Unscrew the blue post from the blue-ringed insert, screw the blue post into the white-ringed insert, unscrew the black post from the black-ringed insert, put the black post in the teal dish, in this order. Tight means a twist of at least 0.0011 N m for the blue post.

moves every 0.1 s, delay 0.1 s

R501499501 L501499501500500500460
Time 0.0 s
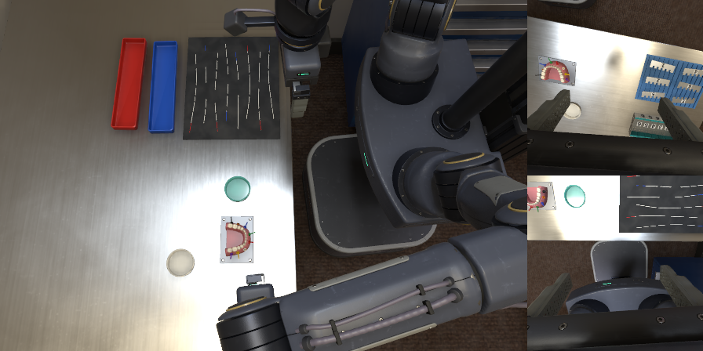C573 R514641338500600500490500600110e569585394 L500656241500600500510500400110e575593264

R501499509 L501504507498503500460
R502500522 L500511517494507501460
R503500535 L499517528490511502500
R503499542 L499520534489514502460
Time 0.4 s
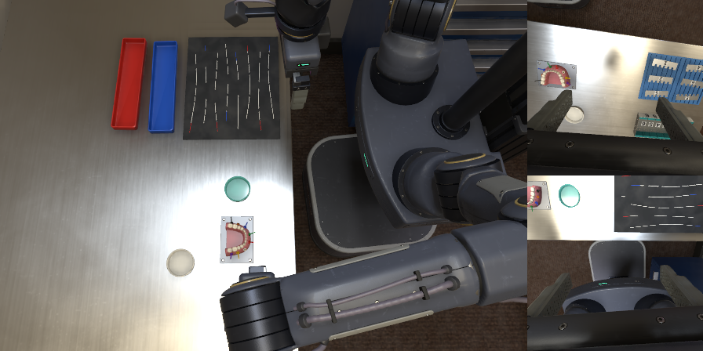C573 R514641344500600500490500600110e570585397 L499659245499600494503494400098e576593265

R503499543 L499522538488515501460
R503499543 L500523540488514501460
R503500540 L500523541488514502460
R503500536 L500524543488515502462
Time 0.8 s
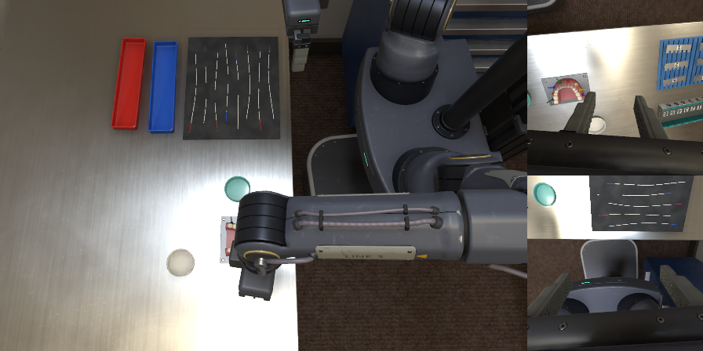C573 R515641362500600500490500600110e575584410 L499669261494597477482476404040e578591268

R502499527 L500523541489515502500
R502499521 L500524540488515501500
R502499513 L500523536488515501500
L499523534489515502500
